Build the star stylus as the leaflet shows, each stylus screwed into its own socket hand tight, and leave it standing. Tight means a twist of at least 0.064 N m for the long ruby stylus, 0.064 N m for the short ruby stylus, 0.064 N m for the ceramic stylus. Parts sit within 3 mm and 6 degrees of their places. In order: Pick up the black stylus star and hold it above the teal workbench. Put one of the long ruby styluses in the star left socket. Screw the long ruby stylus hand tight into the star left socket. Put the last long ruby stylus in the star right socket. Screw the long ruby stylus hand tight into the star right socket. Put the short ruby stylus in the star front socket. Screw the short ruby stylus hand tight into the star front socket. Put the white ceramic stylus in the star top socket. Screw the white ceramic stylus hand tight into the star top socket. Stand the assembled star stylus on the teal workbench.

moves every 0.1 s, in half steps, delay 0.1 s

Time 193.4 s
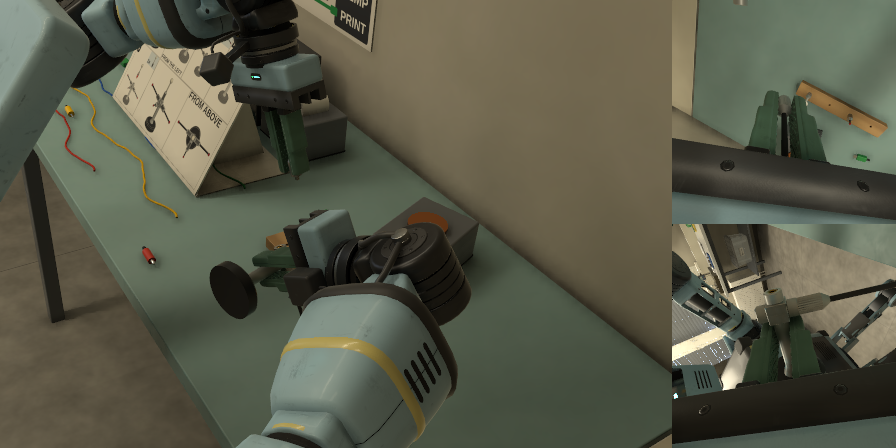C535 R490629414435549558537587468012e486615316 L496615439526594478432534565012e426601489

L464476411465428509500
L477492427468438507500
L494514450475452507500e495492498
L508532468481466506500
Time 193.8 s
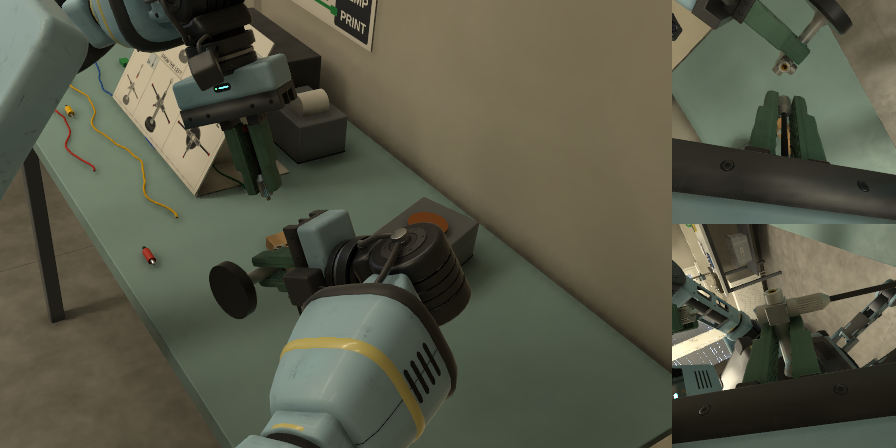C535 R490629414435549558537587468012e486615316 L489612422533590471409539516012e424597488

L514536481486478504500
L513530490492486501500
L507516495496492502500
L502506499498496501500
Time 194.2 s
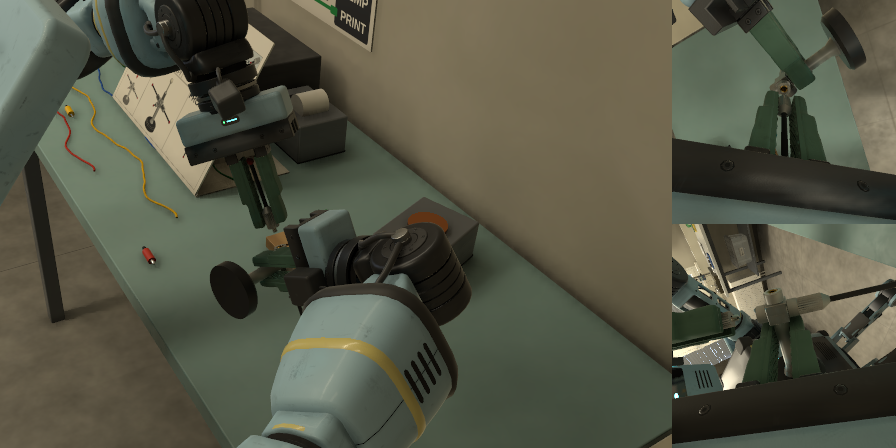C535 R490629414435549558537587468012e486615316 L492618418536588469407537498012e424598488

L500502500
hold
hold
L500502496
L503504492499502503500
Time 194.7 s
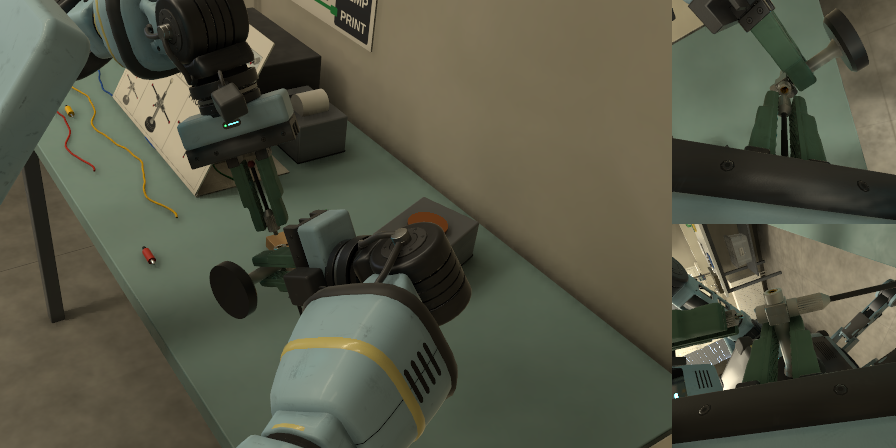C535 R490629414435549558537587468012e486615316 L492619418536588469407536497012e424599489

L504508494
L503508497
L504508498
L503508497
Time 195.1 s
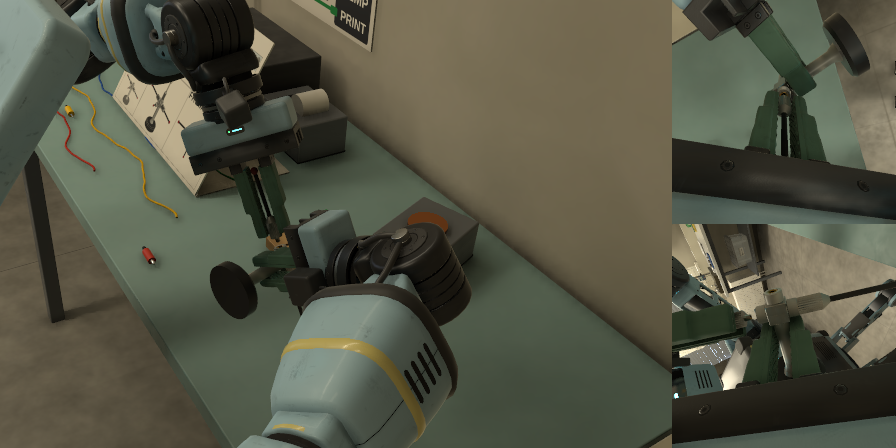C535 R490629414435549558537587468012e486615316 L493620417534588468406535497012e425599488

L503510497
L503510497499492503500
L504506498485458515500
L502502499473434523500
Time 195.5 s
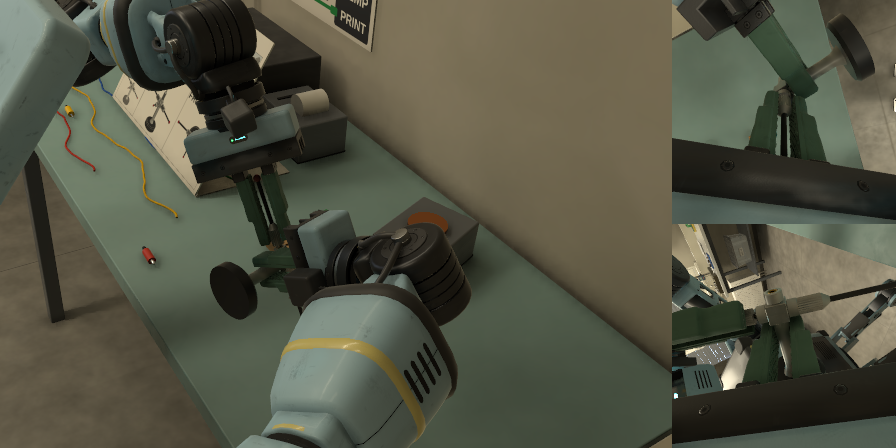C535 R490629414435549558537587467012e486615316 L494622416534589469406533491012e426600487

R498496501501500502500 L500500500493488505500
L500500500525562478500
L501502497540598466500
L501502497543606462500
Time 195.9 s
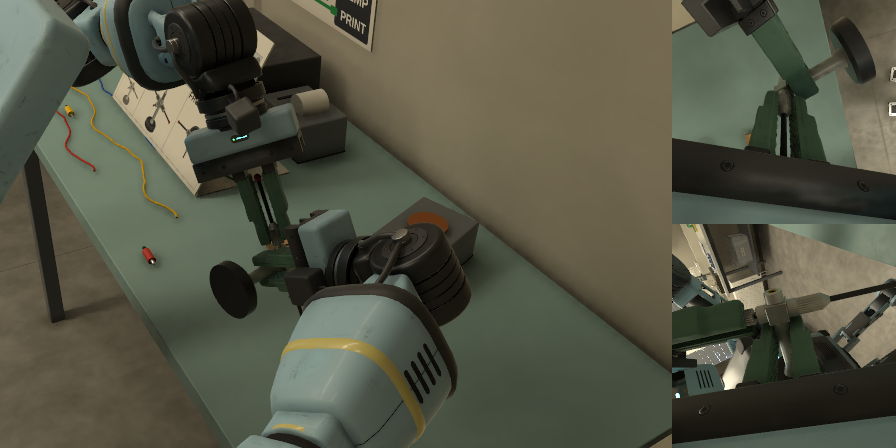C535 R490629414435549558536587468012e486615316 L494622416534589468407536500012e426600487

L499502498543608462500
L499502498543606462500
L500502500543608462500
L500502500543606462500
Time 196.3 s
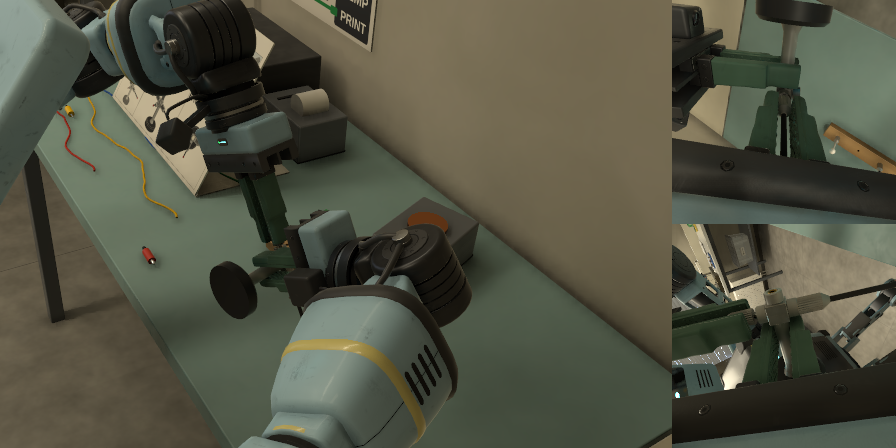C535 R490629413434548558536588468012e486615316 L493622416534589469451545575012e428604487

L500502500543606462500e504508500
L499502498544608461500
L499502498543606462500
L499502498543606464500
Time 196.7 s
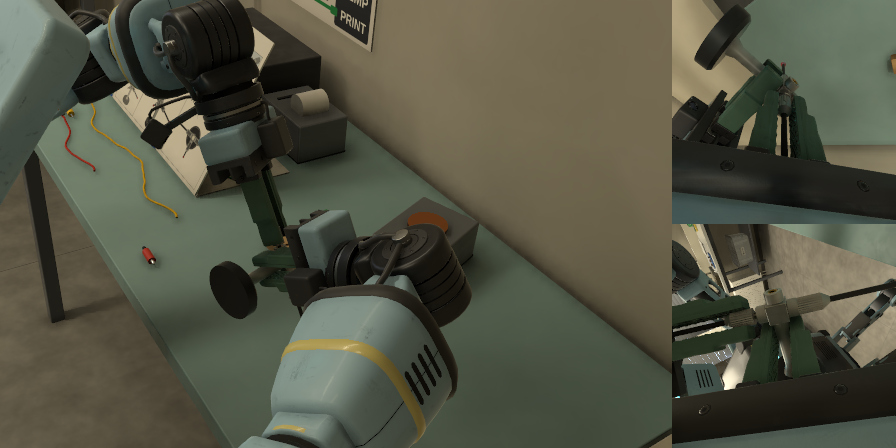C535 R490629414434548558536588468012e486615316 L493622416535588469532519593012e430606487

L502502499543606464500
L502502499543606462500
L500502500541604463500
L499502498541602465500
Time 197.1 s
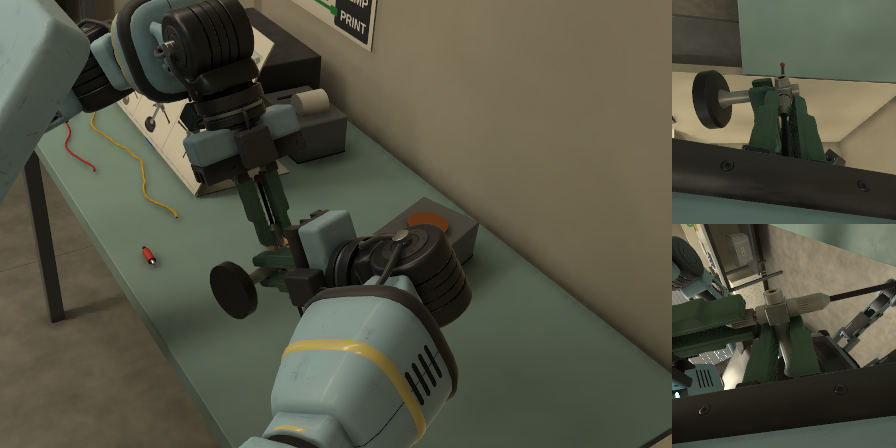C535 R490629414434548558536587468012e486615316 L494622416536588469589479541012e431609487

L501502497541602465500
L501502497541602465500
L501502497541602465500
L500502500540600466500
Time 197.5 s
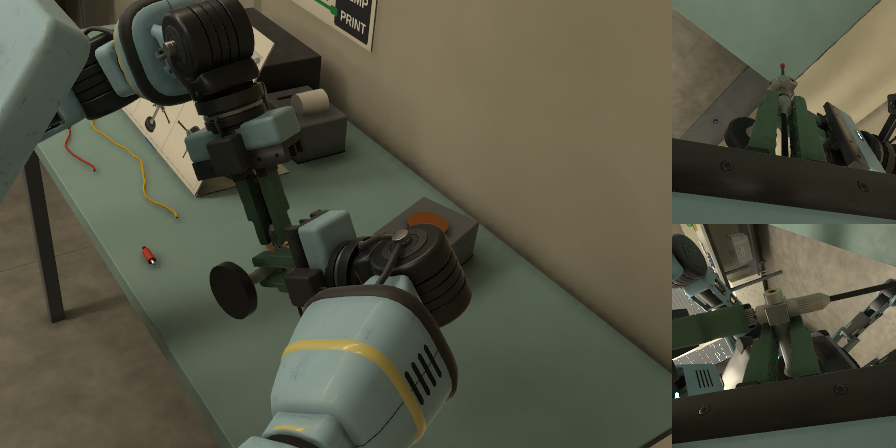C535 R490629413434548558536587468012e486615316 L494622416535588469580454462012e433612487

L501500497540600466500
L501502497541600465500
L499500498541602463500e502502499
L499498498540602466500
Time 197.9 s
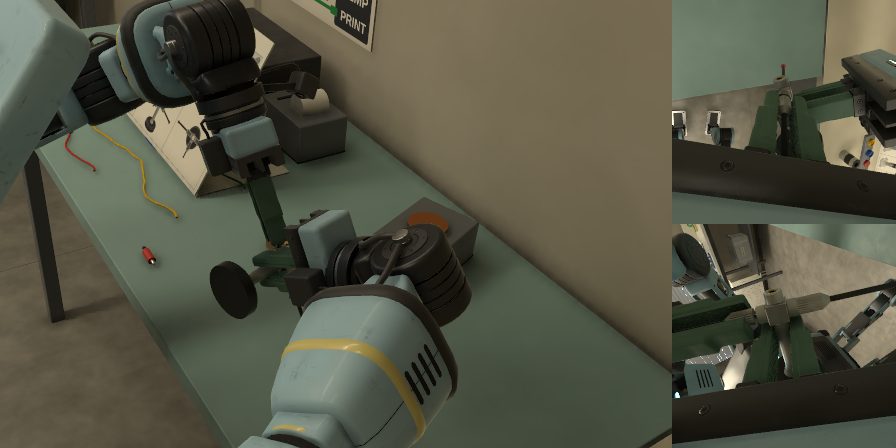C535 R490629413434548558536587468012e486615316 L494622416535588468517461410012e434614486

L498496501540600466500
L498496501540600466500
L498496501533582471500
L498494501517542484500
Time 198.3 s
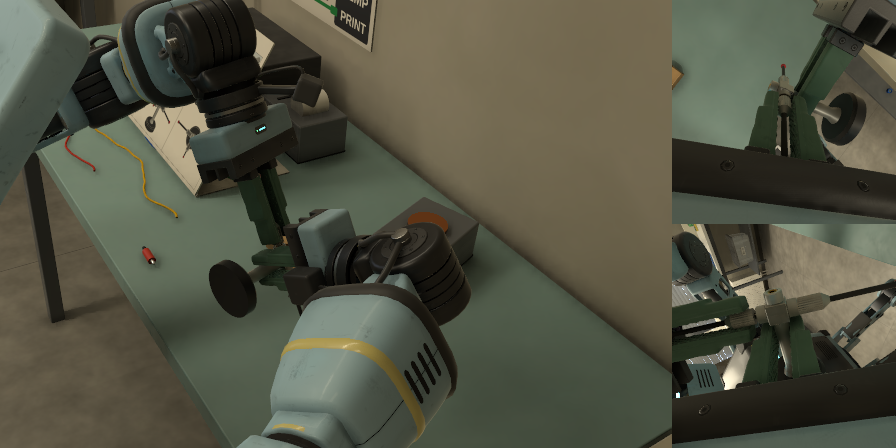C535 R490628414434548558536588468012e486615316 L494622416534588468438496421012e435615486

hold
hold
L498496501482458514515
L498496501467416529509
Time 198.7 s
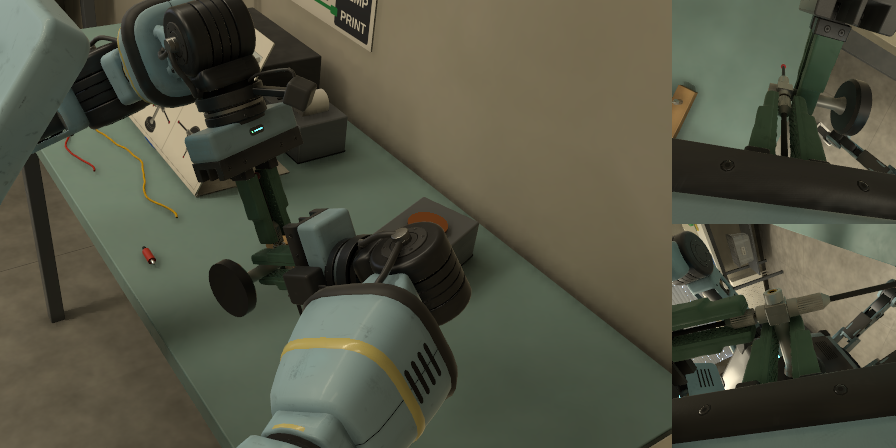C535 R490628414434548558536588468012e486615316 L493621416535588468437497423012e435615486

L498496501461400536500
L498500501461400536500
L498500501459400535500e493488505
L498500501459398535500
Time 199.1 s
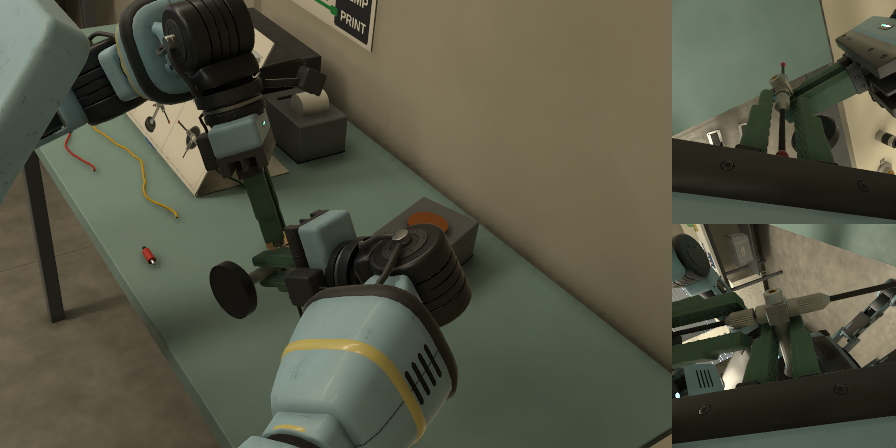C535 R490629414434548558536588468012e486615316 L493621416535588468509464407021e434613486

L501500502459398535500
L500500500460400534500
L500500500459398537500
L498498501457396538500
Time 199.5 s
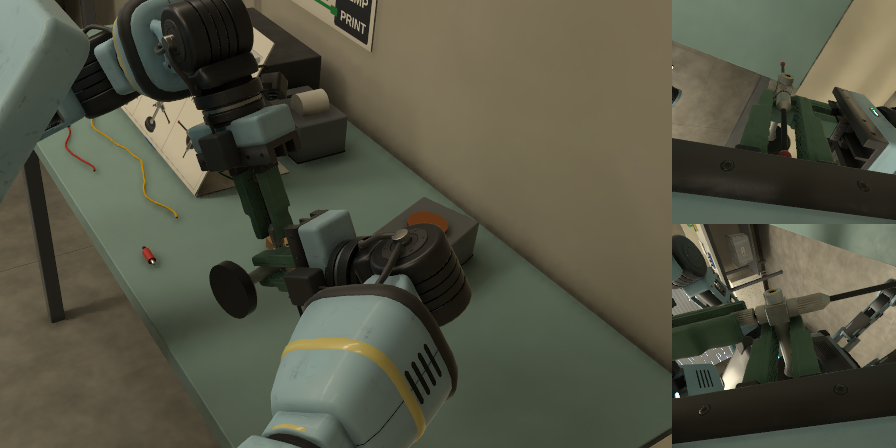C535 R490629414434548558536588468012e486615316 L493621417535588469576454455021e433611487

L498498501457394536500
L500500500459394535500e491484504
L500502500457394538500
L500500500457394538500
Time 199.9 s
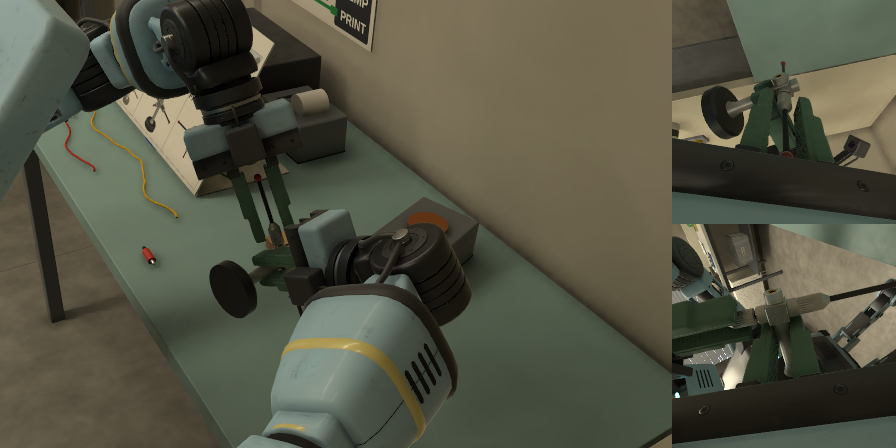C535 R490629414434548558536588468012e486615316 L493621417535588469590477537021e431609487

L500500500457394538500
L500498500457392538500
L500500500457392538500
L500500500457394536500e488482503
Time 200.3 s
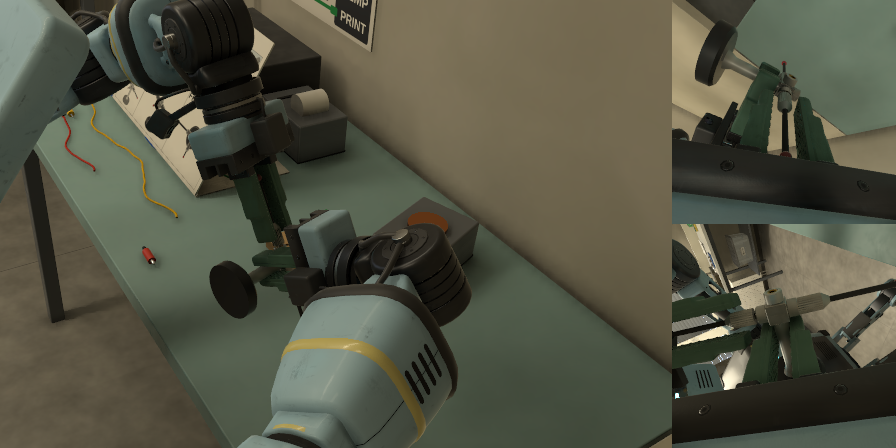C535 R490629414434548558536588468012e486615316 L493621417535588469536518592021e430607487

L498500501459396535500
L498498501457394536500
L500500500457394538500
R500500500 L500500500457394538500
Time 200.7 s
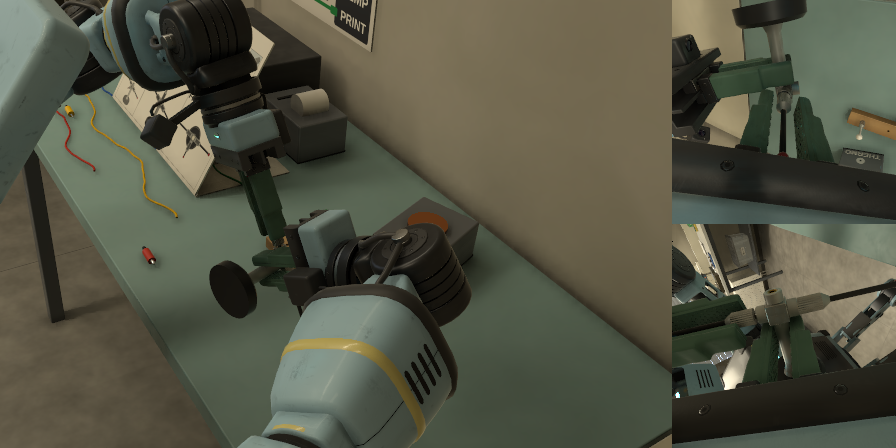C535 R490629414434548558536588468012e486615316 L493621417535588468455546577021e428603488

L500500500457396538500
L500500500457396538500
L500500500457394538500e487478499
L500500500459394537488
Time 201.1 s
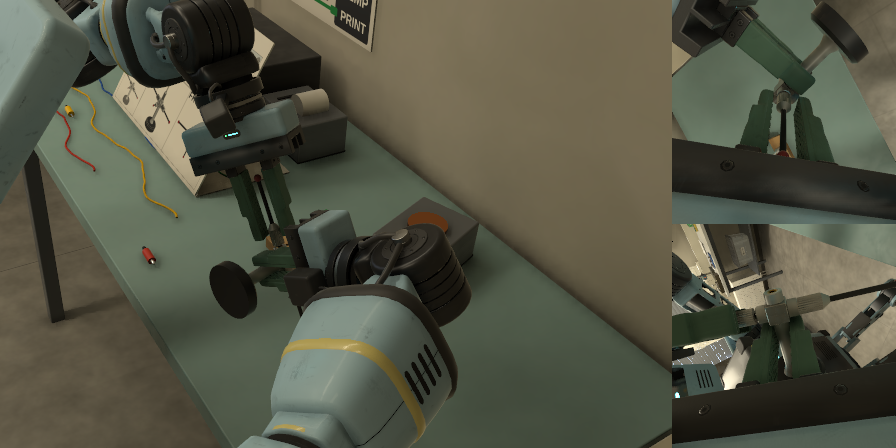C535 R490629414434548558536588468012e486615316 L493621417534588468408538505021e426601488

L500498500479448518500
L500500500514534487500
L500500500535588470500
L500500500541604465500
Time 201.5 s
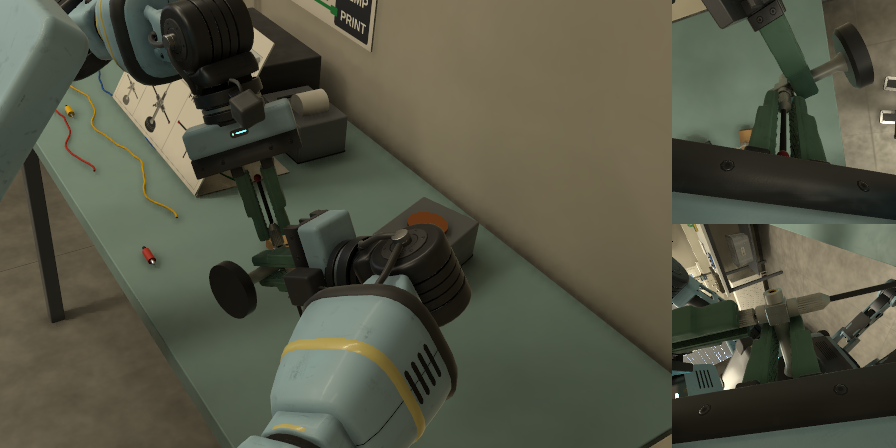C535 R490629414434548558536588468012e486615316 L493621417535588469406534493012e425598488

L500500500543606462500
L500500500543606462500
L500500500543606462500
L500500500543606462500
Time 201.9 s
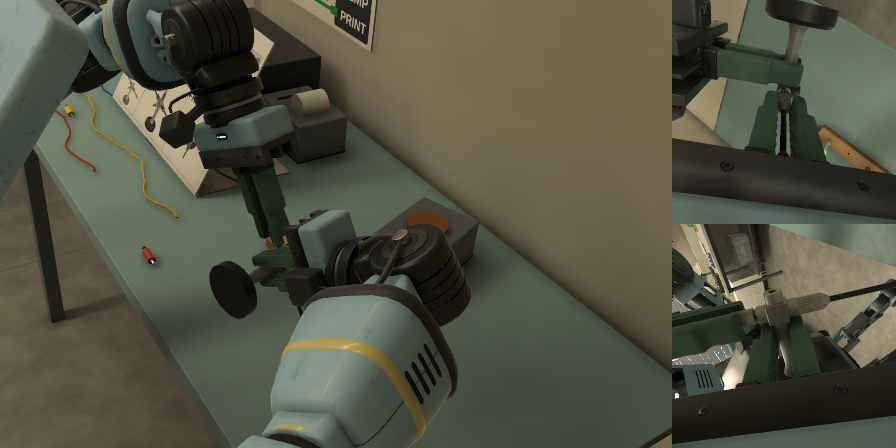C535 R490629414434548558536588468012e486615316 L493621417535588469445546569012e427602488

L500500500543606462500
L500500500543606462500
L500500500543606462500e503508501
L500500500543606462500
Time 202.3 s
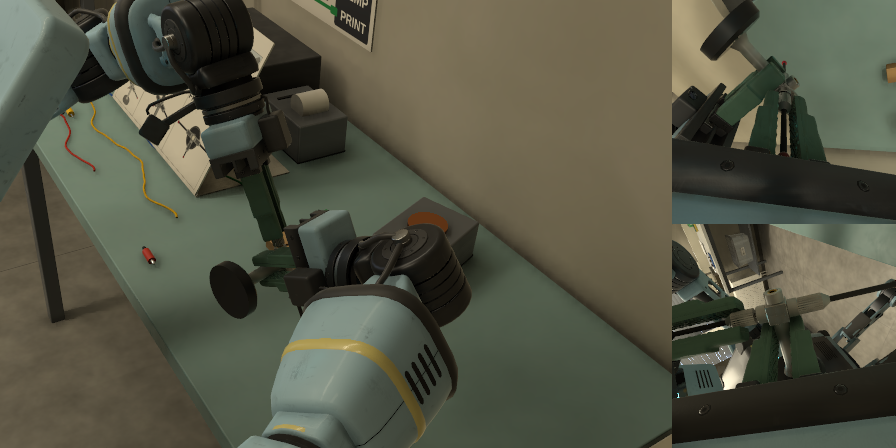C535 R490629414434548558536588468012e486615316 L493621417535588468525524594012e429606488

L499500498543606464500
L499500498543606464500
L499500498543606462500
L500500500541606463500
